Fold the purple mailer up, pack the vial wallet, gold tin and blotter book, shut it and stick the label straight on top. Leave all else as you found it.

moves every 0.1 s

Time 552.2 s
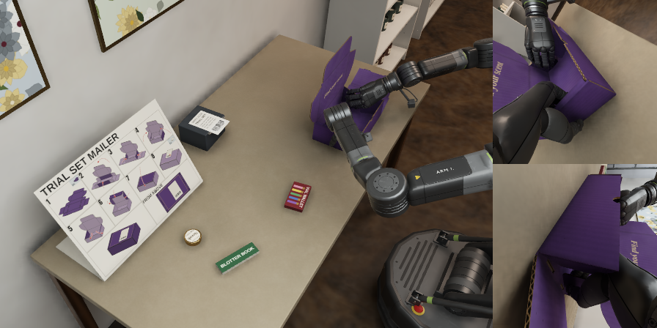C547 R593769576438562548439500421000t515536623i520548625m504549624r486548622l473548609e709728596 L571769525478597510449497414004t516462622i520444624m504443623r487443622l473440609e586718427

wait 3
L500498499
Lt501476489m501510495r501503499l500501500
hold
hold
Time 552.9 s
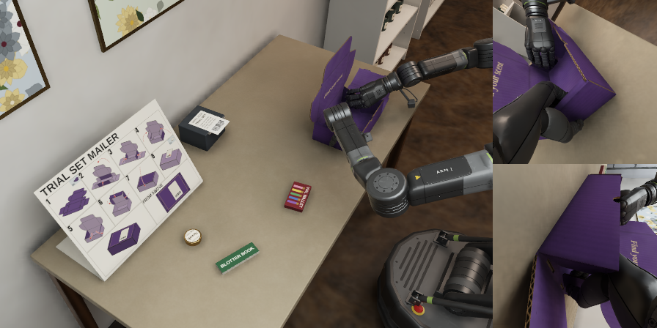C547 R593769576438562548439500421000t515535623i521548625m504549624r487548622l473548609e709728596 L571769525478597510448497414004t516462623i520443624m503443624r488443622l473442609e586718427

L500501500497499502500
L500503500494498504500e497492508
L501502500495498503500
L500502500
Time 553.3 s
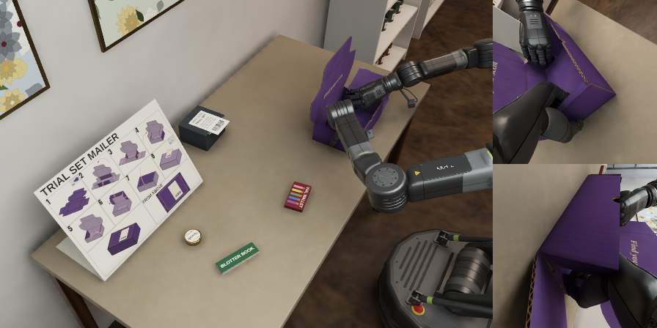C547 R593769576438562548439500421000t515535623i521548625m504549624r487548622l473548609e709728596 L571769525474597504450490414004t516462623i520444624m503444624r488443622l473442609e585716429

hold
Lm502510494l500501500
hold
hold
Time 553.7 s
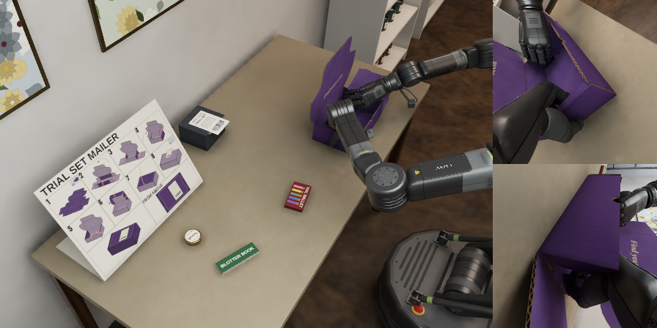C547 R593769576438562548439500421000t515535623i521548625m504549624r487548622l473548609e709728596 L571769525474597503450490414004t516462623i520444624m505444623r488443622l473443609e585716429

L500501499503500503500t500487496i500505499m500506498r500501500
L500501498506501506500t499500500i500501500m499500500r499500500l500499500
L499501498509501510500t500501500i500499500m499499500r500499500l500498500
L499500498511500513500t500501500i500498500m499499500r500498500l500497500
